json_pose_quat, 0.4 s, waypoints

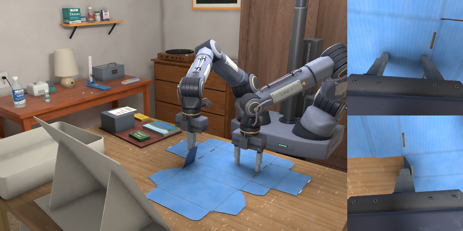R 617 -112 70, 0 0 -100, 0 100 0, 0. L 516 63 15, 0 0 -100, 0 100 0, 70. Base. Camera 1479 531 570, -72 -61 -33, -64 77 -1
{"right": {"position": [0.617, -0.112, 0.070], "rotation": [0.000, -0.002, 1.000, -0.002], "gripper": 0.000}, "left": {"position": [0.516, 0.063, 0.015], "rotation": [0.000, -0.001, 1.000, 0.000], "gripper": 0.070}, "base": [0.000, 0.000, 0.000]}

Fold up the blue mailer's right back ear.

{"right": {"position": [0.617, -0.072, 0.035], "rotation": [0.000, -0.002, 1.000, 0.000]}, "left": {"position": [0.516, 0.064, 0.004], "rotation": [-0.002, -0.001, 1.000, -0.001]}}
